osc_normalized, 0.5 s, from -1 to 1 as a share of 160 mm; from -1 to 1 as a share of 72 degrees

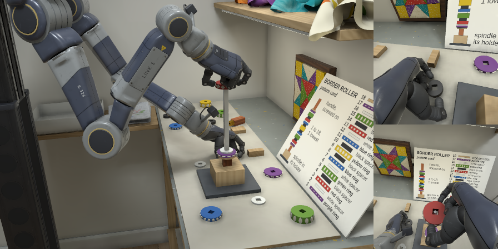R 500 -187 290, 9 50 -86, 98 -22 -2, 33, tips 15 14 111, 15 79 110, 6 45 63, -10 43 56, -22 41 51. L 550 -70 10, 27 -38 -88, -82 -57 0, 28, tips 16 -17 107, 16 -77 108, 7 -44 74, -10 -40 66, -22 -39 59. Base. Camera 290 -1111 544, 10 93 -35, 99 -13 -5

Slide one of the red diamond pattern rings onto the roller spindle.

[-0.001, 0.001, -0.505, 0.000, 0.000, 0.000, 0.63, 0.000, 0.000, 0.000, 0.000, 0.000, 0.000, 0.000, 0.000, 0.000, 0.000, 0.000, 0.000, 0.000, 0.000, 0.000, 0.000, 0.000, 0.000, 0.000, 0.000, 0.000, 0.41, 0.000, 0.000, 0.000, 0.000, 0.000, 0.000, 0.000, 0.000, 0.000, 0.000, 0.000, 0.000, 0.000, 0.000, 0.000, 0.000, 0.000, 0.000]
